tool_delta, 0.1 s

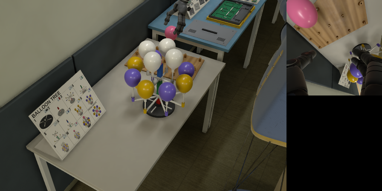R 177 1083 1871, -38 90 -21, 46 -1 -89, 112, tips 0 -68 176, 15 66 178, -15 67 178. Base. Camera 2138, 0 67 74, 100 1 0

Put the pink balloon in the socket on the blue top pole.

R536456507506500511501t500499500i500500500m500500500 B500500500
